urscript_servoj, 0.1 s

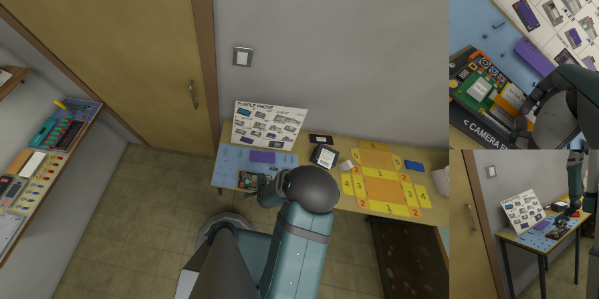R joints -84 61 123 -41 -4, 91 442 29, 5 0 -100, 4 100 0, 0, tips 17 34 107, 19 54 108, 6 43 71. Torso joints 802. Base. Head 100 66. Camera -71 232 908, -7 40 -91, 98 18 0
servoj([-1.4719, 1.0684, 2.1390, -0.7164, -0.0773])
rq_move(255)
set_thumb([0.017, 0.034, 0.107])
set_index([0.019, 0.054, 0.108])
set_middle([0.006, 0.043, 0.071])
set_torso([0.802])
set_base([0.000, 0.000, 0.0000])
set_head([1.7522, 1.1508])

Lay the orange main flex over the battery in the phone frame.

servoj([-1.4683, 1.0875, 2.1252, -0.7216, -0.0732])
set_thumb([0.017, 0.036, 0.106])
set_index([0.019, 0.052, 0.107])
set_base([0.000, 0.000, 0.0003])
set_head([1.7492, 1.1500])
